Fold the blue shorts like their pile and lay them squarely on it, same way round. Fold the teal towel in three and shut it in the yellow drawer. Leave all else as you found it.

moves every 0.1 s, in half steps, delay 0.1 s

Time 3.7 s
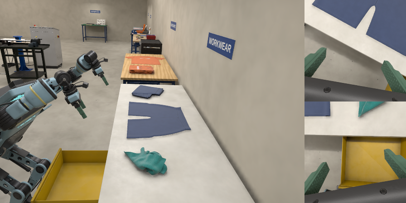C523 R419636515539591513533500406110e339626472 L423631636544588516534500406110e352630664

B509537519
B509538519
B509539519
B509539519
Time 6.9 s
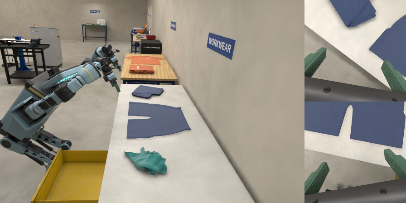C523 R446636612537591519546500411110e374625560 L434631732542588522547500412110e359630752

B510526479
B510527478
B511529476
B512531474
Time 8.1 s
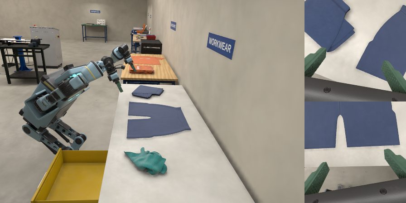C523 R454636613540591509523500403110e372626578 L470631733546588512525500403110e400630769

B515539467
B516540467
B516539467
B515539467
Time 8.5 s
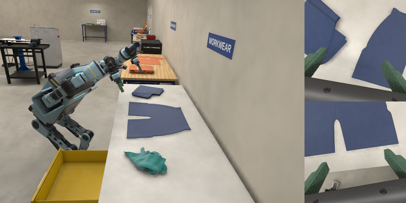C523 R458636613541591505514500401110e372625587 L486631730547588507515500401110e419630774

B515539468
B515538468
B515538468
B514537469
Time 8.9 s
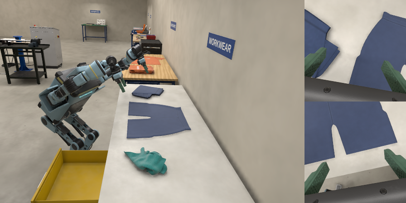C523 R461636612541591501504500400110e374625595 L501631726547588502505500400110e439630776

B513536470
B513535471
B513534472
B513532473
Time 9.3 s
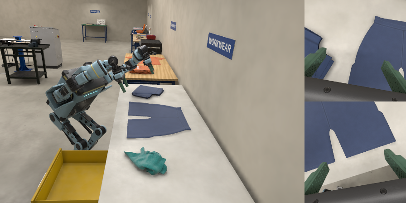C523 R464636612541591498494500400110e375625602 L514631722547588498496500400110e457630777

B512531475
B511529476
B510527477
B510525479
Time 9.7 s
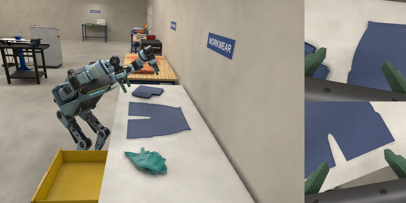C523 R467636611541591494487500401110e378625609 L525631717547588495488500401110e473630776

B509523481
B508521482
B507520484
B506517486
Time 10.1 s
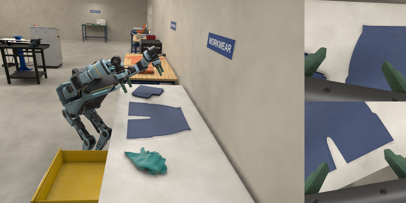C523 R468636610540591492481500402110e379625613 L533631712546588492483500402110e485630774

B505515488
B504512490
B504509492
B503507494
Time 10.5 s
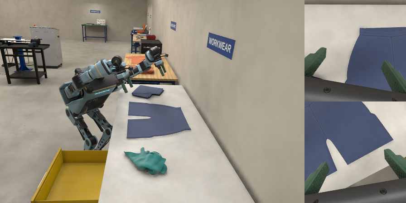C523 R470636610540591491478500403110e381625616 L537631710546588490479500402110e492630773

B502505496
hold
hold
hold
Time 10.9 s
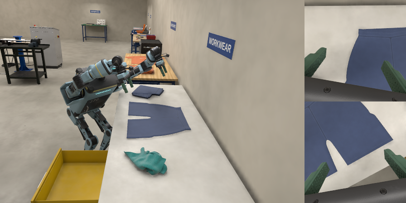C523 R470636609540591490477500403110e381625617 L539631709546588490478500402110e495630773

hold
hold
R502518535500490500495 L512518490500498500495
R502536569501480498490 L523534483500498500490
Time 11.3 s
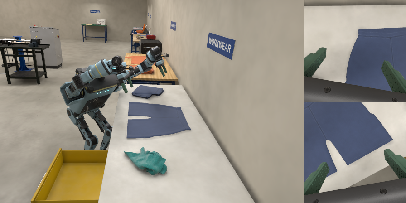C523 R470636610540591491478500403110e381625617 L539631709546588490478500402110e495630773

R505544582499478497500 L529542479500498500500
R505542582499478497495 L529540479500496500495
R502542582501476498500e516538483 L527540478
R502542582501476498495 L527538478500498500495
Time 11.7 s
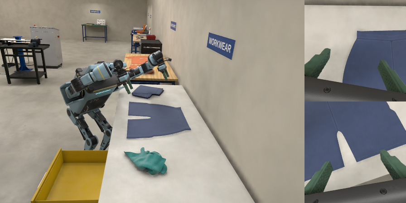C523 R471646628543590497494500400095e380630613 L545640704546588491481500402095e497633770

R505544582501478498500 L527540478500496500500
R504540583501478498495 L527540478500496500495
R502542582501476498500 L527540478
R503542581501476498495 L529540479500498500495
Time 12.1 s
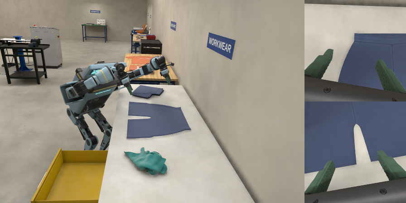C523 R471655646544590505512500401085e383636611 L551649699546588492483500401085e499637766

R503542581501478498500 L529538479
R502542582501478498495e524514510 L527538478498498499495e502510483
R502542582501476498500e523512512 L527540478498496499500
R503542581501476498495 L526540480500496500495
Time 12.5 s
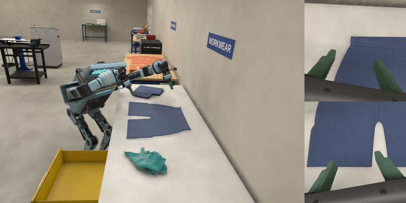C523 R471664664544589513529500404075e388640612 L557657694546588493485500401075e500640762

R503544581501478498500 L527540478
R503544581501480498494 L526542480501498498494
R500546577501486498500 L526550484
R500550572500494500495 L525562491500498500495
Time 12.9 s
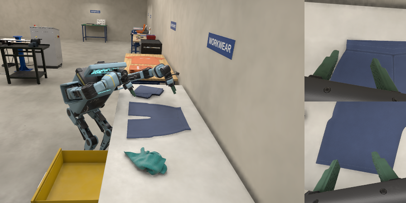C523 R472674682542588520544500410064e395644616 L563667690547588494487500401064e500644756

R499552572500500500500 L525568495
R499550572500502500494 L525568495498500499494
R499550572e532508535 L525568495
R499550570500500500495e533508540 L523568494500500500495
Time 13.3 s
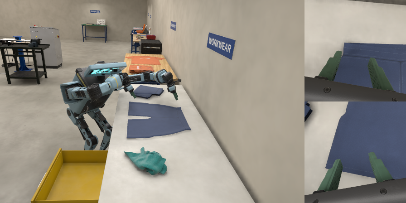C523 R471685698542588521544500410053e403647623 L568681688547588494487500401053e502651755

R499552570e534512543 L523568494
R500550565e530512541 L523564494
R499528540 L515538497
R500508513
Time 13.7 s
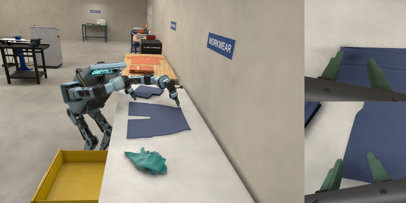C523 R471696712542589521544500410048e410650632 L573696687546588494488500401048e503658753

hold
hold
R499518502 L505520503e500504504
R498536504 L509536505500502500500e503512508
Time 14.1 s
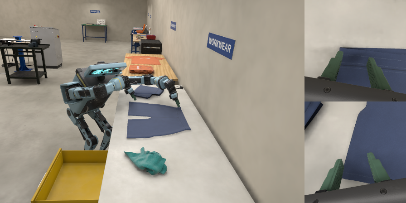C523 R471696713542588521544500410048e411650633 L574696687547588494487500401048e503659752

R500544504 L512544507e503518508
R501540503501498498500 L512540507e502520505
R499524502 L507522504e500510504
R498510499500500500500
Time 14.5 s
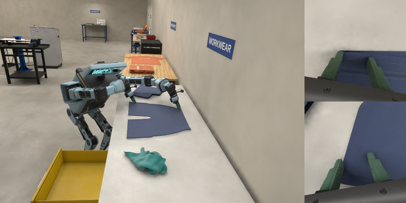C523 R471705714542588522545500411048e412654633 L576705688546588494487500401048e504662753

hold
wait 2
R502502501 L500504500
R502504501
R500504500 L500506500
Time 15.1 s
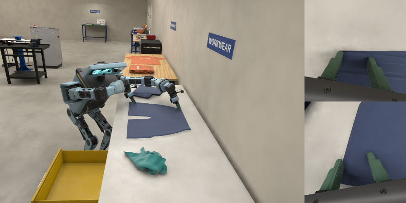C523 R471705713542588521545500411048e412654633 L576705688547588493487500401048e504663754

R500504500
R500504500
R500504500
R500504500
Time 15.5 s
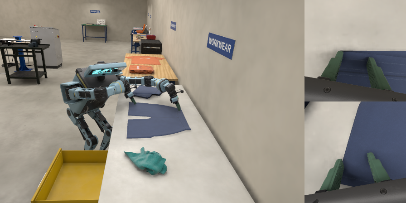C523 R471706714542588521545500411048e412655633 L576705688547588493487500401048e504663754

R501504498500500500490 L500508500502500501490
R501504498500500500490 L501508498502500501490
R502506496500500500490 L499506497502500501492
R503506495 L499506497
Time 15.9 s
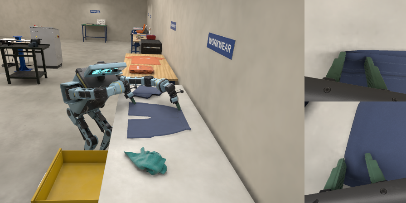C523 R471706713543588521545500411038e412655633 L576705688547588493487500401038e504663753

R503506495501500503494 L502508496500500500495
R503506495 L501508494
R503506495499500502493 L500506496502500501493
R504506493 L501508494
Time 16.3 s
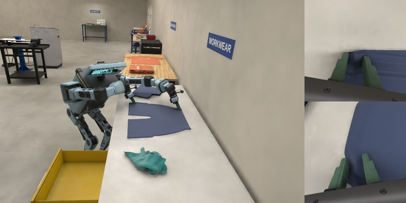C523 R471706713542588522545500411028e412656632 L576705687547588493487500401028e504663753

R503506495500500500495 L502508496500500500495
R504506493 L501506494500500500500
R503506495499500502493 L501506494502500501493
R503506495 L501508494
